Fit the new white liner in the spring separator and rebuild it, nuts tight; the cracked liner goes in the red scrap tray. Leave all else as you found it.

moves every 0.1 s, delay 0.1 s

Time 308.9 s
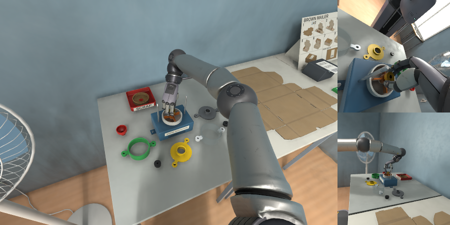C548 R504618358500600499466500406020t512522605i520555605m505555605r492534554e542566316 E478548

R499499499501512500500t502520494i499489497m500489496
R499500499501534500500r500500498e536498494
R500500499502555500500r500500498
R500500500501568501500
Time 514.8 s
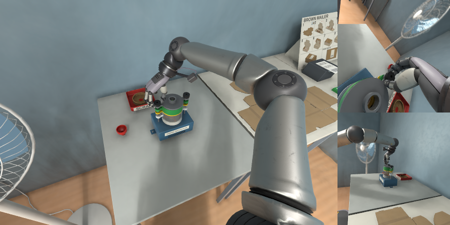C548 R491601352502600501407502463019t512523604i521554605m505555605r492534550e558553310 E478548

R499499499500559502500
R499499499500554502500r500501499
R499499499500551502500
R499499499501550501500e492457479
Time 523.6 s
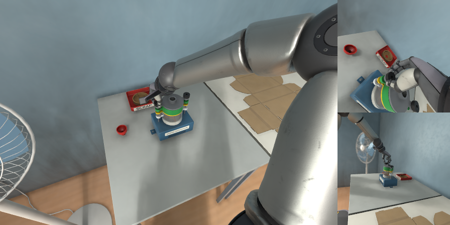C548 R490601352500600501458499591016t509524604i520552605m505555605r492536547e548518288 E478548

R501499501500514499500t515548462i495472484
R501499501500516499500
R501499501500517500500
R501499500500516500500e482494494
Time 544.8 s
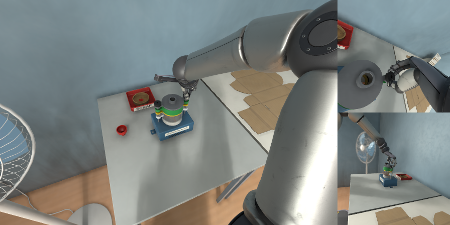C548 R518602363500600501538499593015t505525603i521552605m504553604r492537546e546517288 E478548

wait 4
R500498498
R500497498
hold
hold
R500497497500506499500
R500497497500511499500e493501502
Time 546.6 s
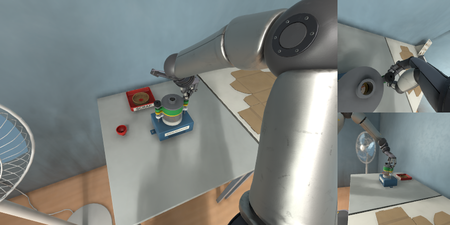C548 R518601363500600501560499580014t504526602i521552605m505553604r492537546e540518289 E478548

hold
hold
hold
R500497497499506500500
R500497497499511500500
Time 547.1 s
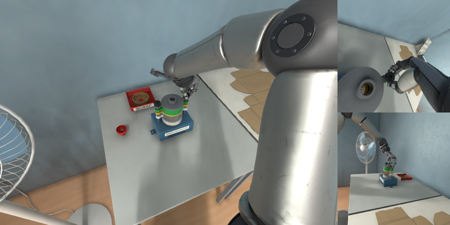C548 R518601363500600501561499579014t504526602i521552605m505553604r492537546e539518289 E478548

R500497497499515500500
R499497497500517500500
R499497497500517500500
R499497497500517500500
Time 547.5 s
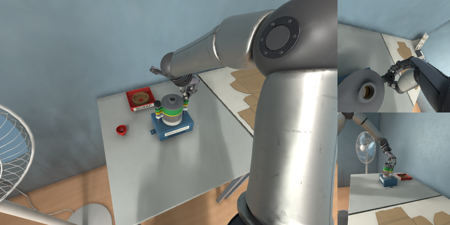C548 R518601363500600501570499571014t503526602i521552605m505553604r492537546e536518290 E478548

hold
R500497497499508500500
hold
hold
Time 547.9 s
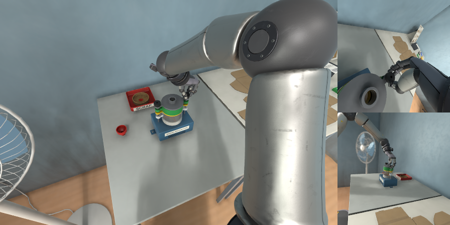C548 R518601363500600501579499562013t502527602i521552605m505553604r492537546e533519291 E478548

hold
hold
R499497496
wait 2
Rt515528488i496484493m499486493
Rt500499500i500499500m500499500
Rt500498500i500501500m500501500
Rt501497500i500502500m501502500
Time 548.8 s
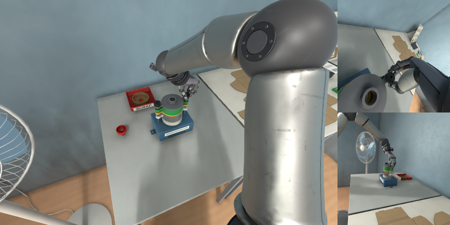C548 R518601363500600501579499561015t501526602i521553605m504554604r492537546e533519291 E478548

Rt501497500i499503500m500502500
Rt503492501i499506500m500507500r500499502
Rt506489502i499510499m500511500r500499504
Rt508492502i499510499m500508500r500499504
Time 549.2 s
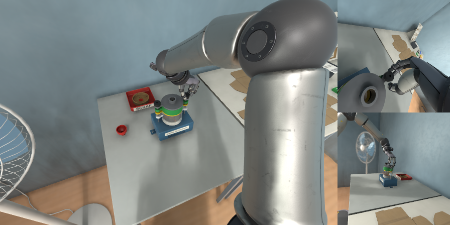C548 R518601363500600500580500560024t502522602i521558606m505558605r492536547e533519291 E478548

Rt507496501i499504499m500502500r500499505
Rt505499501r500499504
Ri500498500r500499504
Rt502500500
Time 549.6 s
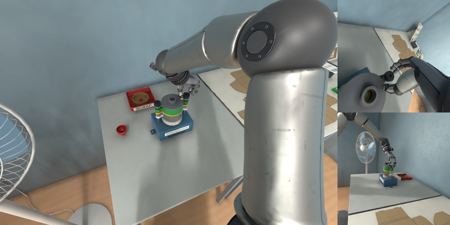C548 R518601363500600500580500560039t510514604i520566605m505565605r492535553e533519292 E478548

Rt501500500
Rr500500501
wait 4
R500500500
hold
hold
hold
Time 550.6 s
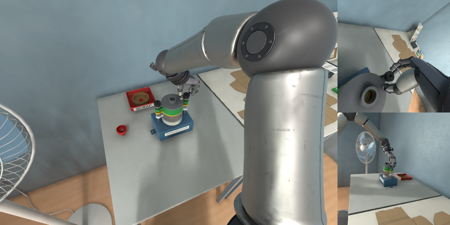C548 R518601363500600500580500560038t512514604i520564605m505564605r492534555e533519292 E478548

hold
R499499499501497500500t501506500i500498501m500498500
R499499499501492500500t502524494i499489498m500489497r500500498e508498498
R499499500500483500500t501509499i500496500m500496500r500499500
R499499500500476500500t500496501i500501500m500501501
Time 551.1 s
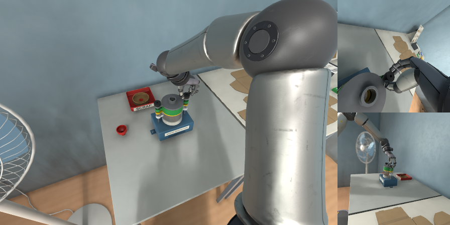C548 R518601363500600500577500564023t513523603i519559604m505558604r492534555e534519291 E478548

R499499501500479500500t500492501r500500501
Rt500492501
R499499499t500497500
hold
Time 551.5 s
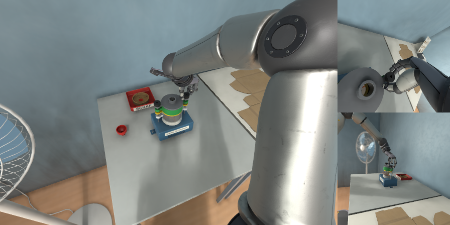C548 R518601364500600500562500578034t513515605i520562605m505562605r492534555e538518290 E478548

Rt500501500
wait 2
Rt500505500i500496500m500495500
R500499499
Rt500505500i500496500m500495500
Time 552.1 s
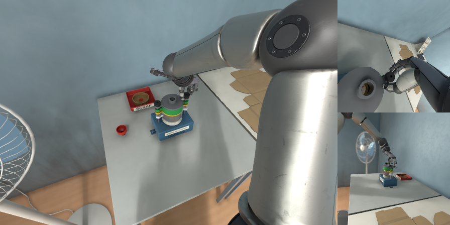C548 R518601364500600500562500578032t513517605i520561605m505561605r492534555e539518290 E478548

Rt500504500i500496500m500495500
Rt500504500i500496500m500495500
Rt500499500i500496500m500495500
Rt500511497i500496499m500495498
Rt503533486i498485495m500485492r500500498
Rt507548469i497476489m499477485
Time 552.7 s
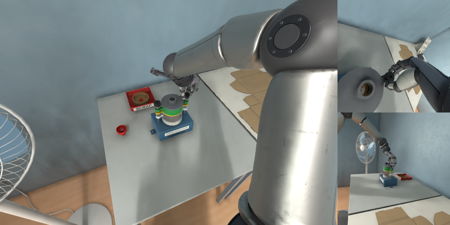C548 R518601364500600500562500578020t513522604i520555605m505554606r492534555e539518290 E478548

Rt509549464i496474487m498474484r500500497
Rt509549463i497472486m498473483
Rm499474484r500500498
Rr500500498
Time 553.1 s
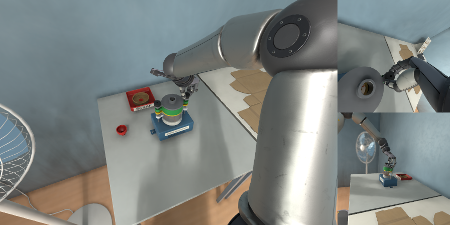C548 R518601363500600500562500578017t513524604i520555605m505554605r492534552e539518290 E478548

Rr500500498
hold
Rr500500498
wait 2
R500499500500505500500r500501498
R500499500500510500500
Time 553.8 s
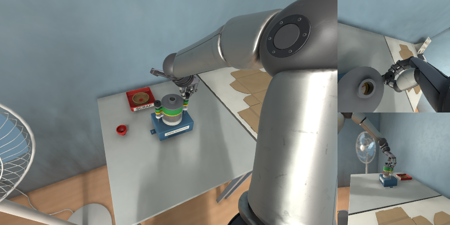C548 R518601363500600500562500578017t513525604i521555605m504554605r492534549e539518290 E478548

R500499500500514500500
R500499500500515500500
R500499500500516500500m499473484r499501499e491505506
R500499499500516500500
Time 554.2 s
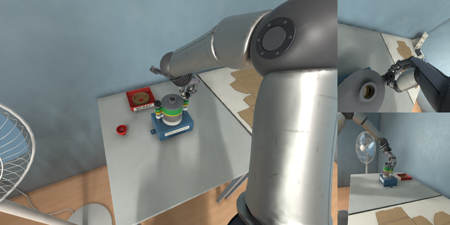C548 R518601363500600500571500570017t510525604i521554605m504554605r492535547e536519291 E478548

R500499499500516500500
R500499499500515500500
R500499498500511500500t515548463m498471482
R501499498499507500500
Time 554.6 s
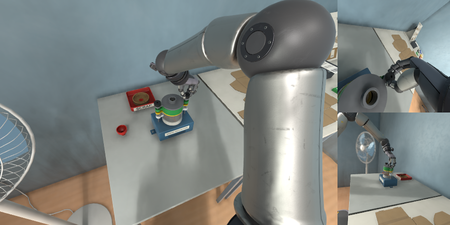C548 R518601364500600500582500557016t507525603i521553605m506555606r491536546e533520292 E478548

hold
hold
hold
Rt516547465m500476485
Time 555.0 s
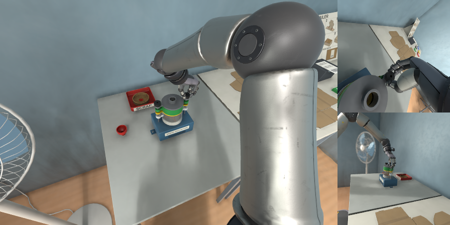C548 R518601363500600500585500552015t508525603i522554605m504552605r491536546e532521293 E478548

hold
Rt516548462i494472485m500475484
Rt516548462
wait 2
R499499500501505500500
R499499500501510500500
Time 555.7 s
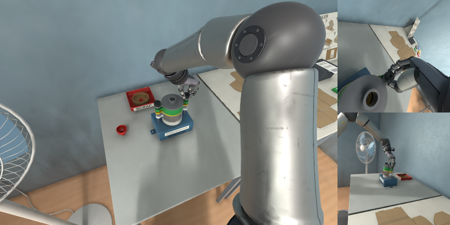C548 R518601363500600500585500552015t509525604i522554605m504552605r491536546e532521293 E478548

R499499500500514500500
R499499500500515500500
R499499500500512500500t517548461i495471484
hold
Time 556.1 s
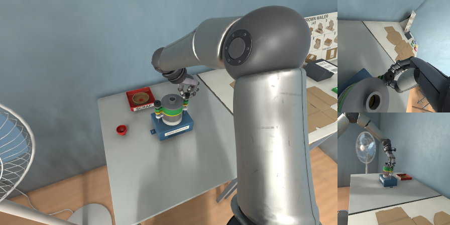C548 R518601363500600500592500540014t507526603i521554605m504552605r491536546e529522294 E478548

hold
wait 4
Rt513530487i497484494m500486494
Rt500499500i500499500m500499500
Rt500499500i500501500m500501500
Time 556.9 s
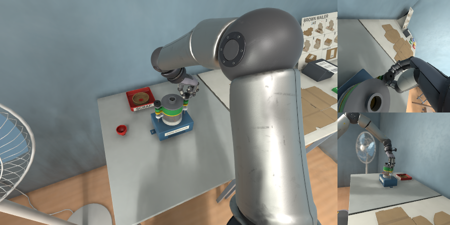C548 R518601363500600500593500537015t506525603i520554605m504552605r491536546e528522295 E478548

Rt500498500i500503500m500502500
Rt501498500i500504500m500503500
Rt503492500i500508500m500507500r500499502
Rt506485500i500514500m501516499r501498505
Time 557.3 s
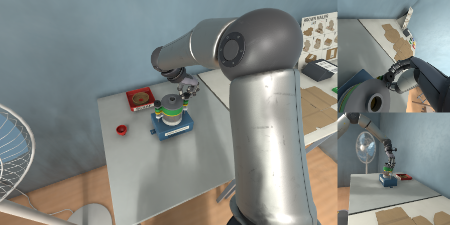C548 R518601363500600500593500537023t506522603i521558605m504556605r491536546e528523295 E478548

Rt505489501i499510500m501511500r501498507
Rt504495501i499504500m501506500
Rr500500504
hold
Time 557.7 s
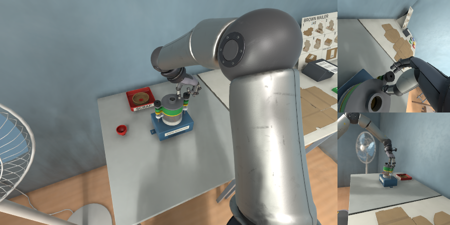C548 R518601363500600500593500537046t511510604i520569605m505568605r492534553e528523295 E478548

hold
Rr500500501
hold
R500498499t501500500
hold
R500492499
R499482499e506496496
